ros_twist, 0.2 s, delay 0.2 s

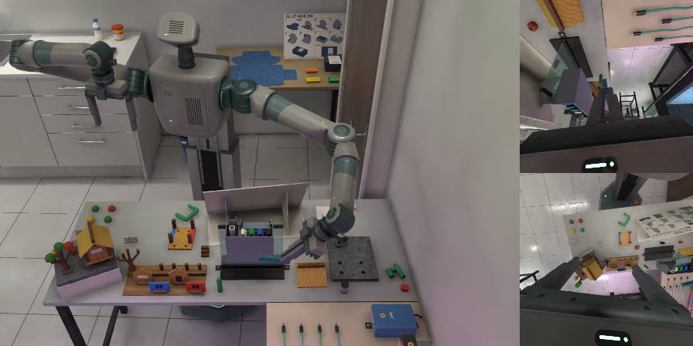R 425 -120 584, 0 0 -100, 0 100 0, 128. L 592 521 256, 10 -64 -76, 96 26 -10, 9. Base. Camera 1633 743 1491, -74 -22 -63, -26 96 -2

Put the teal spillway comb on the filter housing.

right_twist: {linear: {x: 0.000, y: 0.000, z: 0.000}, angular: {x: 0.00, y: 0.00, z: 0.00}}
right_gripper: {position: 0.128}
left_twist: {linear: {x: -0.148, y: -0.097, z: 0.082}, angular: {x: 0.18, y: -0.04, z: -0.05}}
left_gripper: {position: 0.000}
cmd_vel: {linear: {x: 0.000, y: 0.000}, angular: {z: 0.00}}
